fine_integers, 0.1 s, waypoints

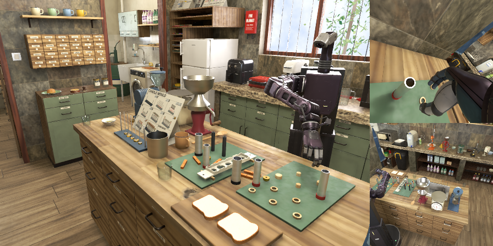R 672 -22 1066, 0 0 -100, 96 29 0, 41, tips 13 13 104, 19 66 105, 5 66 106, -8 34 55, -18 33 50. Base. Camera 1689 -102 1537, -86 -39 -33, -41 91 -1
67153,-2217,106611,-18778,-25182,-1,4052,1271,1290,10439,1939,6604,10523,525,6600,10559,-818,3400,5505,-1791,3284,4965,0,0,0

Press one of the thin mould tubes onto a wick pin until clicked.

67015,664,106298,-18898,-25095,26,4069,1256,1239,10436,1941,6692,10525,529,6592,10562,-822,3394,5459,-1762,3292,4937,11,6,3
